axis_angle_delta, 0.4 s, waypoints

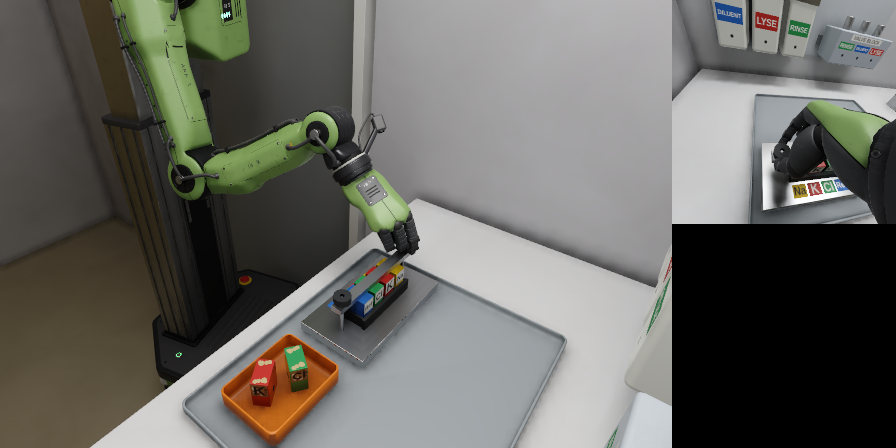R 577 -235 92, 25 27 -93, 75 -67 1, 8, tips 13 30 124, 19 64 125, 7 43 68, -10 40 60. Camera 709 -832 537, -32 76 -56, 92 39 0

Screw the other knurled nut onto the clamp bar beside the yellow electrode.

position: -0.1 0.0 0.1; rotation: 0.58 -0.53 -0.62 10.5; gripper: 0.0; thumb: 0.8 2.7 -1.1; index: 0.2 -2.8 -1.3; middle: 0.0 0.0 -0.4; ring: -0.1 0.1 -0.4
